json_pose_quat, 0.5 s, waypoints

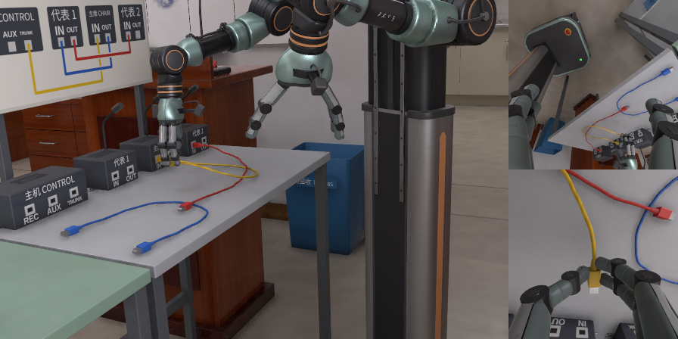R 327 -332 861, 8 8 -99, 68 73 11, 7, tips 0 -12 144, 12 10 146, -12 13 147. L 316 157 999, -7 -36 -93, 93 -36 7, 126, tips 0 75 145, 12 -74 147, -12 -74 147. Base. Camera 888 946 1194, -51 -82 -26, -84 54 -6
{"right": {"position": [0.327, -0.332, 0.861], "rotation": [0.022, 0.365, 0.930, 0.051], "gripper": 0.007, "thumb": [0.000, -0.012, 0.144], "index": [0.012, 0.010, 0.146], "middle": [-0.012, 0.013, 0.147]}, "left": {"position": [0.316, 0.157, 0.999], "rotation": [0.132, 0.814, 0.550, -0.133], "gripper": 0.126, "thumb": [0.000, 0.075, 0.145], "index": [0.012, -0.074, 0.147], "middle": [-0.012, -0.074, 0.147]}, "base": [0.000, 0.000, 0.000]}

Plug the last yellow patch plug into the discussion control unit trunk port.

{"right": {"position": [0.377, -0.358, 0.862], "rotation": [0.031, 0.481, 0.874, 0.057], "gripper": 0.000, "thumb": [0.000, 0.016, 0.127], "index": [0.012, -0.012, 0.134], "middle": [-0.012, -0.012, 0.134]}, "left": {"rotation": [0.128, 0.815, 0.550, -0.131]}}
